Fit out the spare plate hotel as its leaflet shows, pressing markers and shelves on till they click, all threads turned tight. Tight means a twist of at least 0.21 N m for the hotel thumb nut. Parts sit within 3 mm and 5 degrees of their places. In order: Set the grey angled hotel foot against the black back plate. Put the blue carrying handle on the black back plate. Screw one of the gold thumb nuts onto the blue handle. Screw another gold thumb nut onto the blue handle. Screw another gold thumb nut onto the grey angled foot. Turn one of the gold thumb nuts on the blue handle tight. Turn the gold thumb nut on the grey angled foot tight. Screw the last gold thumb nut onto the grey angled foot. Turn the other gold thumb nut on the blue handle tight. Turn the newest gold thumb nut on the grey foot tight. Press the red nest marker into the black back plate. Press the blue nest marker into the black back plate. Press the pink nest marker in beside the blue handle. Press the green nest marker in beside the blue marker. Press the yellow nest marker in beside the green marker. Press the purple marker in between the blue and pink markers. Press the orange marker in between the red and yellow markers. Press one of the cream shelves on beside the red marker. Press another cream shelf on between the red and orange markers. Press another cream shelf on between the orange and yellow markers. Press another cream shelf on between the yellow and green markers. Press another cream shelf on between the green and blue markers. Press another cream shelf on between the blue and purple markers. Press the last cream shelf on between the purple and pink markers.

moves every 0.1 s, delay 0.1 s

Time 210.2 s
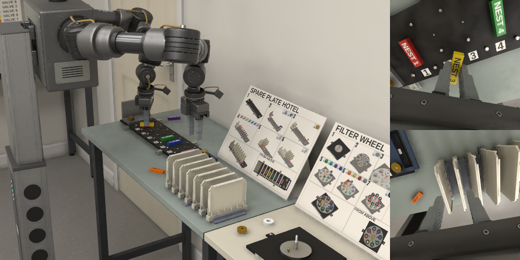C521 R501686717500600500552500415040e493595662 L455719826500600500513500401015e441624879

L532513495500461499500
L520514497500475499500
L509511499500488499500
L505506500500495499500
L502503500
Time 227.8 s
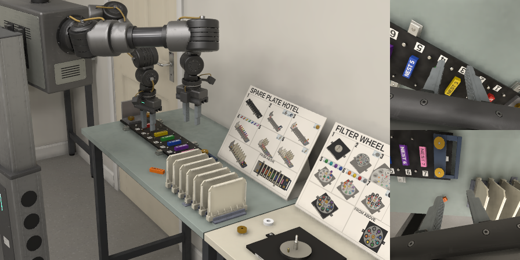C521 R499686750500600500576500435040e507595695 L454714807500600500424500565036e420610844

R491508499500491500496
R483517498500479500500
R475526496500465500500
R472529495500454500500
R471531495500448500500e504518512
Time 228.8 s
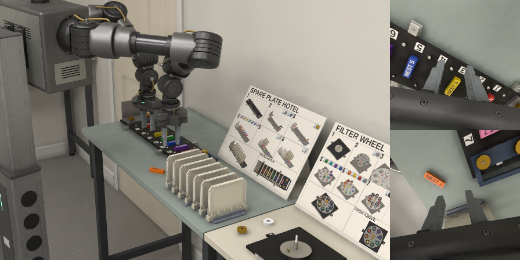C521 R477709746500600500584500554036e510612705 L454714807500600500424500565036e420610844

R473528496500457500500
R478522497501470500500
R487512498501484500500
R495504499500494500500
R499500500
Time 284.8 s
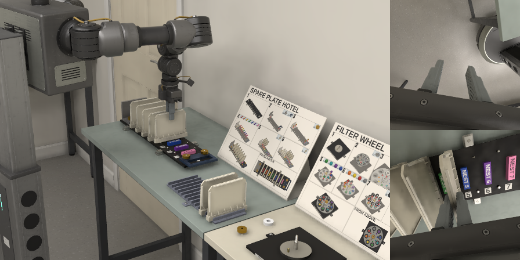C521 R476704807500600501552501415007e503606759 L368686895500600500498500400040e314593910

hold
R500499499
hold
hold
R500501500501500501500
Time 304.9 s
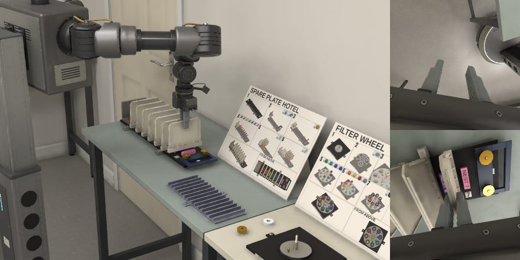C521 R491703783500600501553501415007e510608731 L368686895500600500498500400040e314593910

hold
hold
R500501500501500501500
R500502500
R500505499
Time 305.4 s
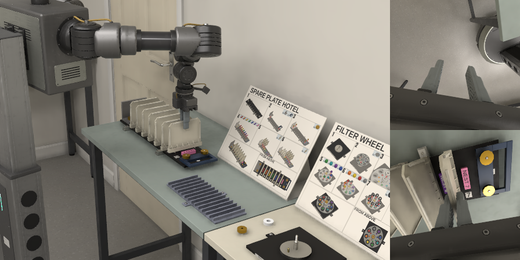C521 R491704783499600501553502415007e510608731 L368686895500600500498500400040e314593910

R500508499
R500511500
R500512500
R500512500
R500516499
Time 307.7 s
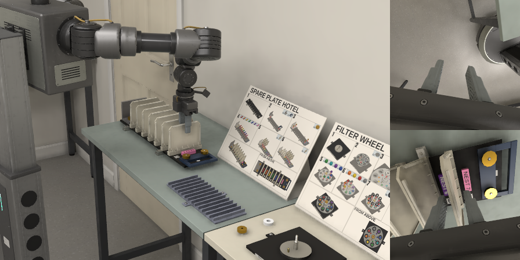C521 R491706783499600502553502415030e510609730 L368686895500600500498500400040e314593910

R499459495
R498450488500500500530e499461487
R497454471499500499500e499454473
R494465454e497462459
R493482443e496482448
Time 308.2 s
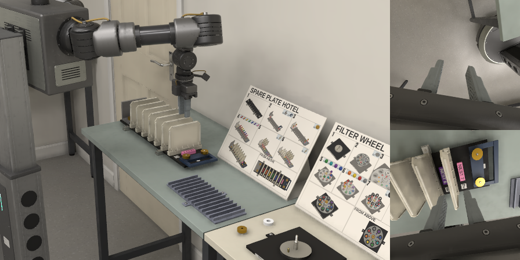C521 R490686775500600502553501415037e510592719 L368686895500600500498500400040e314593910

R493495441499500500500e494497448
R494502450
R495503463
R497502481
hold
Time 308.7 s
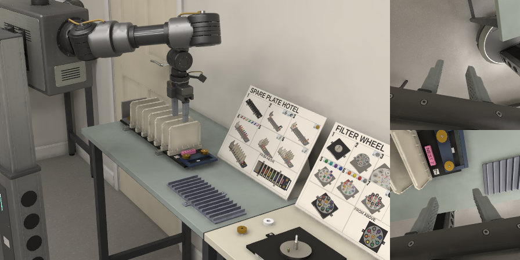C521 R488684753500600501553501415060e508592700 L368686895500600500498500400040e314593910

R500500500
R500500500
hold
hold
hold
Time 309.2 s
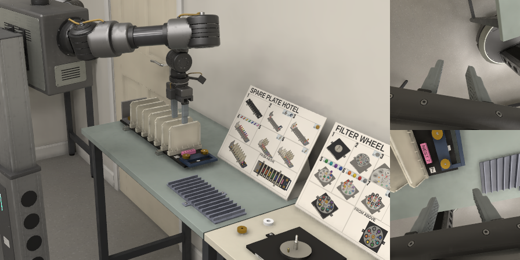C521 R487684751500600501553500415060e508593698 L368686895500600500498500400040e314593910

hold
hold
hold
hold
hold
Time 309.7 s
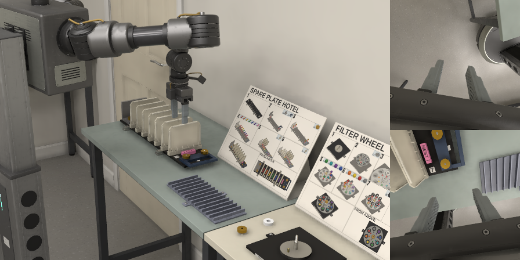C521 R487684751500600501553500415060e508593698 L368686895500600500498500400040e314593910

hold
hold
hold
hold
hold
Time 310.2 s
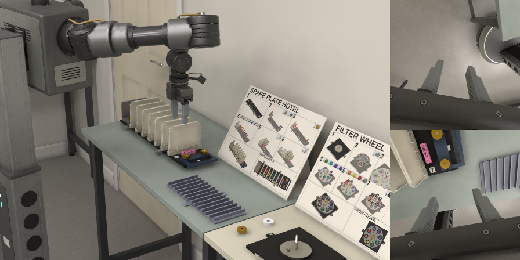C521 R487684751500600501553500415060e508593698 L368686895500600500498500400040e314593910

done
